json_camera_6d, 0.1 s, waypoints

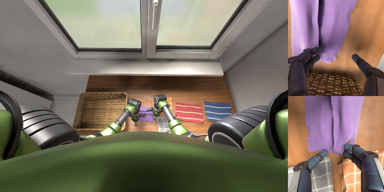R 84 158 988, -15 29 95, 1 -96 29, 40, tips 0 -29 145, 12 28 146, -12 28 146. L -68 199 968, 0 32 95, 0 95 -32, 82, tips 0 50 146, 12 -49 147, -12 -49 147. Base. Head 0 69. Camera 1016, 0 -36 -93
{"right": {"position": [0.084, 0.158, 0.988], "rotation": [-0.988, -0.059, -0.142, 0.014, -0.956, 0.294], "gripper": 0.040, "thumb": [0.000, -0.029, 0.145], "index": [0.012, 0.028, 0.146], "middle": [-0.012, 0.028, 0.146]}, "left": {"position": [-0.068, 0.199, 0.968], "rotation": [1.000, 0.001, 0.004, 0.000, 0.946, -0.324], "gripper": 0.082, "thumb": [0.000, 0.050, 0.146], "index": [0.012, -0.049, 0.147], "middle": [-0.012, -0.049, 0.147]}, "base": [0.000, 0.000, 0.000], "head": [-0.001, 1.200]}

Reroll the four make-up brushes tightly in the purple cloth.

{"right": {"position": [0.083, 0.173, 0.983], "rotation": [-0.996, -0.036, -0.082, 0.010, -0.956, 0.294], "gripper": 0.042, "thumb": [0.000, -0.030, 0.145], "index": [0.012, 0.028, 0.146], "middle": [-0.012, 0.029, 0.146]}, "left": {"position": [-0.068, 0.199, 0.968], "rotation": [1.000, 0.000, 0.002, 0.000, 0.944, -0.329], "gripper": 0.082, "thumb": [0.000, 0.050, 0.146], "index": [0.012, -0.048, 0.146], "middle": [-0.012, -0.049, 0.146]}, "base": [0.000, 0.000, 0.000], "head": [-0.010, 1.196]}
